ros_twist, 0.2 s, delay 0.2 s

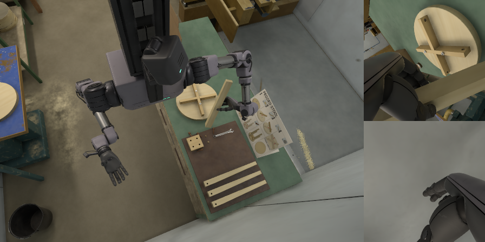R 310 -285 1429, 53 17 83, 81 18 -56, 96, tips 15 -12 123, 26 105 124, 5 106 125, -16 106 122, -40 102 103. L 50 434 1127, -22 -93 -29, 83 -33 45, 26, tips 16 -29 124, 23 -71 125, 5 -69 125, -13 -67 121, -32 -65 110. Base. Camera 562 -95 2409, -36 19 -92, 35 94 5

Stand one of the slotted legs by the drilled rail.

right_twist: {linear: {x: 0.000, y: 0.000, z: 0.000}, angular: {x: 0.00, y: 0.00, z: 0.00}}
right_gripper: {position: 0.096}
right_thumb: {thumb_x: 0.000, thumb_y: 0.000, thumb_z: 0.000}
right_index: {index_x: 0.000, index_y: 0.000, index_z: 0.000}
right_middle: {middle_x: 0.000, middle_y: 0.000, middle_z: 0.000}
right_ring: {ring_x: 0.000, ring_y: 0.000, ring_z: 0.000}
right_little: {little_x: 0.000, little_y: 0.000, little_z: 0.000}
left_twist: {linear: {x: -0.111, y: 0.009, z: 0.010}, angular: {x: 0.17, y: 0.72, z: 0.43}}
left_gripper: {position: 0.011}
left_thumb: {thumb_x: 0.000, thumb_y: 0.000, thumb_z: 0.000}
left_index: {index_x: 0.000, index_y: 0.000, index_z: 0.000}
left_middle: {middle_x: 0.000, middle_y: 0.000, middle_z: 0.000}
left_ring: {ring_x: 0.000, ring_y: 0.000, ring_z: 0.000}
left_little: {little_x: 0.000, little_y: 0.000, little_z: 0.000}
cmd_vel: {linear: {x: 0.000, y: 0.000}, angular: {z: 0.00}}
